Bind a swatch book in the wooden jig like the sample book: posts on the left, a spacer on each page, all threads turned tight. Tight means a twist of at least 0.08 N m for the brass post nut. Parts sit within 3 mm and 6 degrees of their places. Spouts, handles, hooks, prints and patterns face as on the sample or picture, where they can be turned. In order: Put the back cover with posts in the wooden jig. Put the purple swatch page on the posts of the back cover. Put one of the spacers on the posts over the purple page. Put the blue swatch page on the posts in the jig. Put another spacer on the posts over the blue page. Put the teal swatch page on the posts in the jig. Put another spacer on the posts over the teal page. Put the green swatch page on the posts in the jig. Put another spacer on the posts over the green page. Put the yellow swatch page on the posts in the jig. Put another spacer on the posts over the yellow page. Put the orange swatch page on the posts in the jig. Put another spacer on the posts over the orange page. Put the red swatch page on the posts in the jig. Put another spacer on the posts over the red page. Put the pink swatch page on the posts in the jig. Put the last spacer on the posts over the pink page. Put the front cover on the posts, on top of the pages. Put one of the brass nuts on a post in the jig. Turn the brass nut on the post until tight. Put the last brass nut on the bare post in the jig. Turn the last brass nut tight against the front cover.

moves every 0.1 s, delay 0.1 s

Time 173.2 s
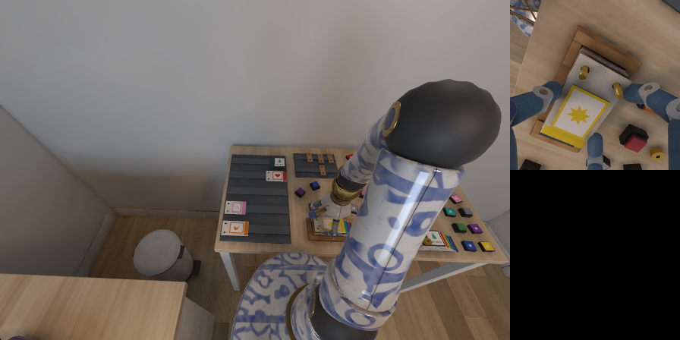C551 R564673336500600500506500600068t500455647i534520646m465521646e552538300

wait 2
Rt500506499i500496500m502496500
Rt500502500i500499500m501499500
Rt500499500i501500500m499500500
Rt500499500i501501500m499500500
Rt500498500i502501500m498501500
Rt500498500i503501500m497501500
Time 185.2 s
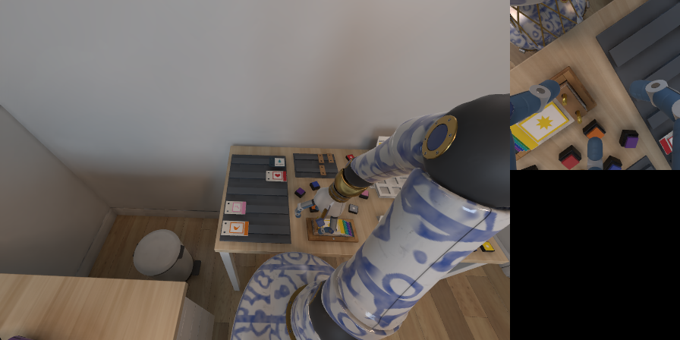C551 R545659333476597502459488590080t500452647i541524647m458524647e552533285

R455505502498510495500
R450506502498511495500
R448507502498512494500
R447507502499513494500
R447507503499513495500
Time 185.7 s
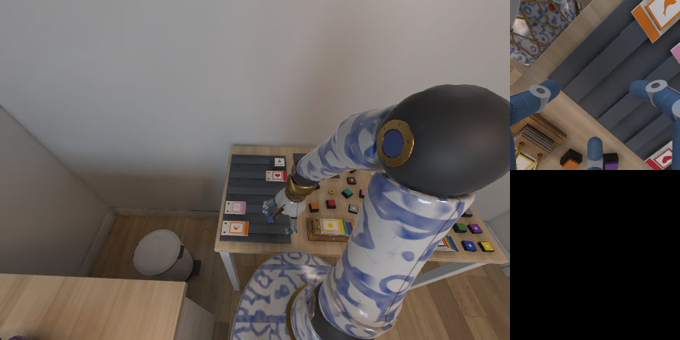C551 R521663334487599502476495597080t500452647i541524647m458524647e544533288

R447507502498512495500
R448507502498512495500
R449508502499512495500
R455509502499510496500
R463509502499507497500
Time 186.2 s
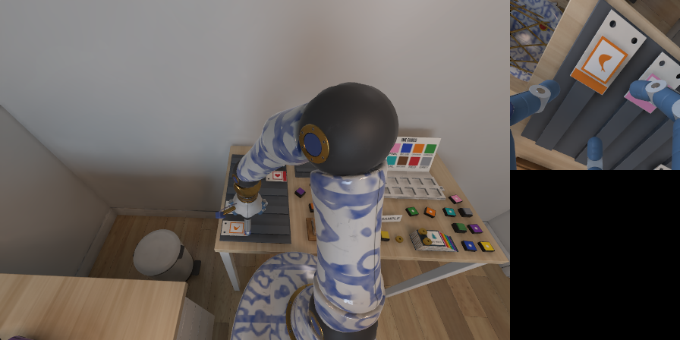C551 R490668335499600500500500600080t500452647i541524647m458524647e523539299

R476509501
R487508500500501500500
R495504500
R499501500
hold
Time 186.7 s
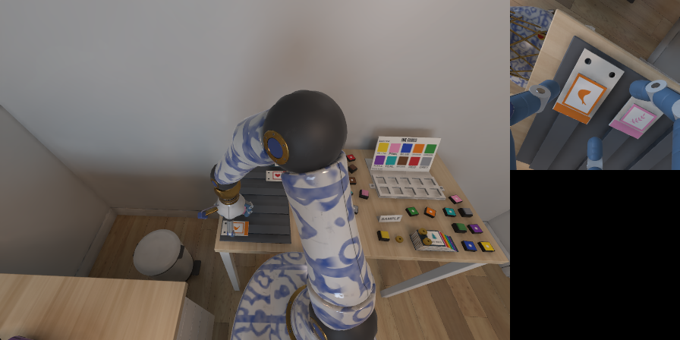C551 R483671335500600499503501600080t500452647i541524647m458524647e517542302

hold
R500507500t500498500i503501500m498501500
R501514500501500501500
R501515500t500498500
R501514500
R500512500
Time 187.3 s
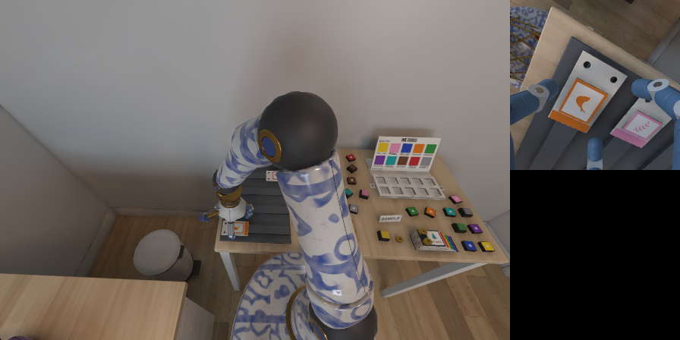C551 R483677335500600500503500600084t500450647i543525647m457525647e514545305

R500509500
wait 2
R500500500
hold
Rt500503500i498499500m502499500
Rt500508500i493496500m507496500
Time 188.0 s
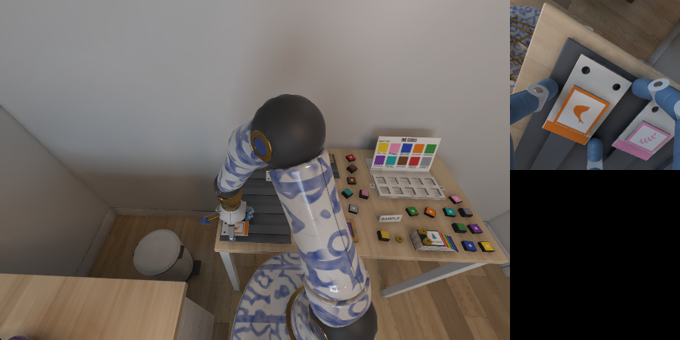C551 R483680335499600500503500600084t500450647i543525647m457525647e513546306

R500501500t500512500i490494500m510494500
Rt500502500i497499500m502499500
Rt500503499i494497499m505497499
Rt500504499i494496499m506496499
Rt500508499i493495499m507495499
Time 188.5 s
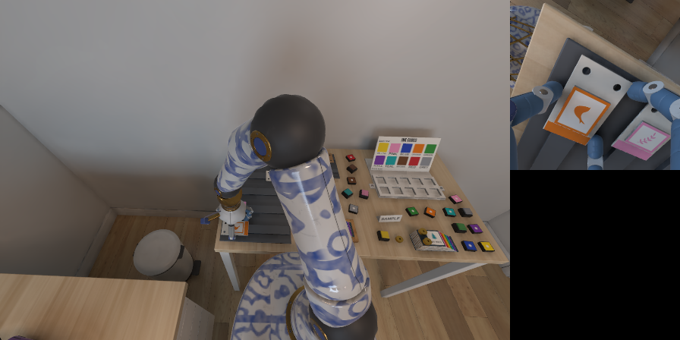C551 R483680335499600500503500600071t500455647i537522646m463522646e513546306

Rm506495499
Rt500508499i496495499
R500499500t500507499m504495499
R500493500m503494499
R501486500
R507479499
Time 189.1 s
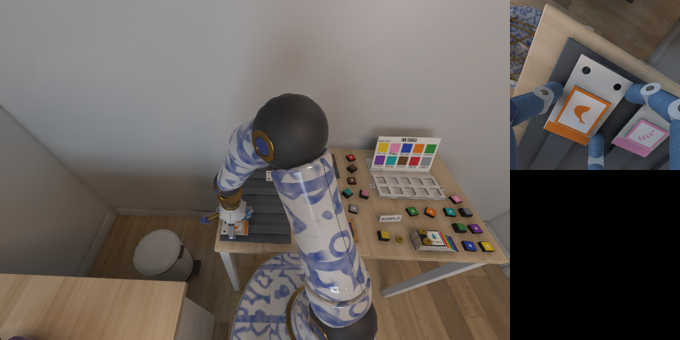C551 R483677335499600500503500600068t500456647i535522646m464522646e515545305

R515476499i498495500
R529479500
R541485500
R549489500i499494500m502494500
R554491500499501499500
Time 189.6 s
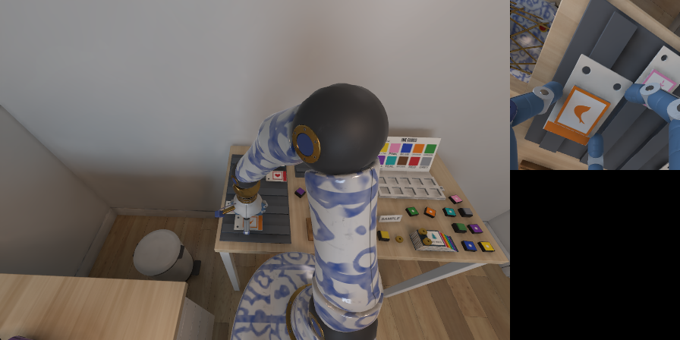C551 R501667335499600501503499600069t500456647i535521647m464522646e528537296

R555492499
R555492499
R554492500
R555492500
R556494500
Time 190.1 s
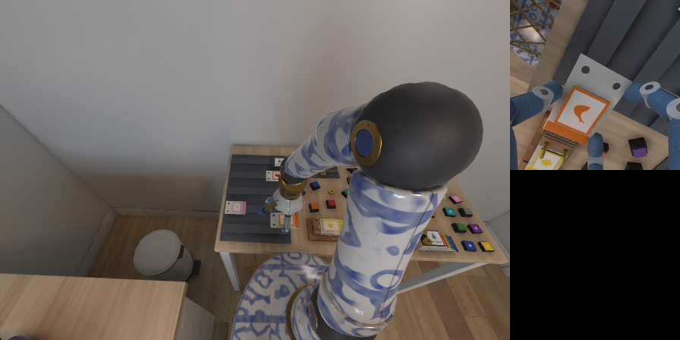C551 R532662335499600500504500600069t500455647i536521647m464521647e540533289

R555495500500501499500
R553497500
R550499500
R541503500
R529506500
